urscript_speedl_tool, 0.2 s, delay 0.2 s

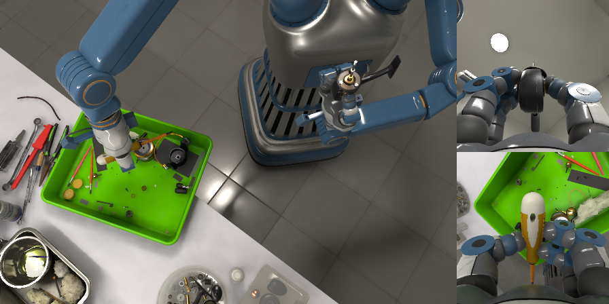R -224 710 234, 0 98 -22, -43 20 88, 14, tips 0 -19 107, 16 19 109, -15 16 109. L 206 578 307, -18 -98 -6, 25 1 -97, 22, tips 0 23 115, 15 -22 117, -15 -23 117. Camera 901, 0 95 31, 100 0 0

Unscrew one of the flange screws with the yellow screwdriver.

speedl(in_tool([-0.115, -0.106, -0.136, 0.71, 0.29, -0.45]), a=5) # right
rq_move(254) # right
set_thumb([0.000, 0.000, 0.000]) # right
set_index([0.000, 0.000, 0.000]) # right
set_middle([0.000, 0.000, 0.000]) # right
speedl(in_tool([0.015, 0.029, -0.002, 0.02, 0.06, 1.93]), a=5) # left
rq_move(239) # left
set_thumb([0.000, 0.000, 0.000]) # left
set_index([0.000, 0.000, 0.000]) # left
set_middle([0.000, 0.000, 0.000]) # left
